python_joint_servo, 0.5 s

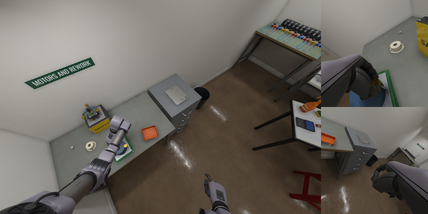R joints -44 -8 134 -2 -53 -7, 231 -250 246, 0 0 -100, 100 0 0, 0, tips 32 78 94, 26 110 121, 5 41 64, -11 37 59, -27 36 54. L joints 12 12 57 -4 -102 155, 321 446 105, 1 1 -100, 94 -34 1, 17, tips 15 -30 124, 22 -62 125, 5 -62 125, -12 -43 56, -28 -40 51. Torso joints 702. Base. Camera 223 21 1019, 47 15 -87, 31 -95 0
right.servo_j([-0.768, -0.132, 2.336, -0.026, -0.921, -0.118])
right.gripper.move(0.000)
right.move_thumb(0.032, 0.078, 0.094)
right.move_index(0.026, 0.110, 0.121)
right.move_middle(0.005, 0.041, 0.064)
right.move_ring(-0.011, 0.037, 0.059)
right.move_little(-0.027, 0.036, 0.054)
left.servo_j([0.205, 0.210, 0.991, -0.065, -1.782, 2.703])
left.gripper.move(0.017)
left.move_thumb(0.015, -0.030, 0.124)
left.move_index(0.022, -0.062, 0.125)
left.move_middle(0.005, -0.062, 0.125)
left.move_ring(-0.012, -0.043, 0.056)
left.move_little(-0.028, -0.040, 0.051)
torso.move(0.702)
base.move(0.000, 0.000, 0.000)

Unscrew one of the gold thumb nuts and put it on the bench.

right.servo_j([-0.767, -0.133, 2.336, -0.027, -0.923, -0.118])
right.move_index(0.027, 0.110, 0.121)
right.move_middle(0.005, 0.040, 0.064)
right.move_ring(-0.011, 0.038, 0.058)
left.servo_j([0.250, 0.235, 0.933, 0.045, -1.811, 2.826])
left.gripper.move(0.002)
left.move_thumb(0.017, -0.040, 0.122)
left.move_index(0.022, -0.057, 0.124)
left.move_middle(0.005, -0.059, 0.124)
left.move_little(-0.027, -0.039, 0.052)
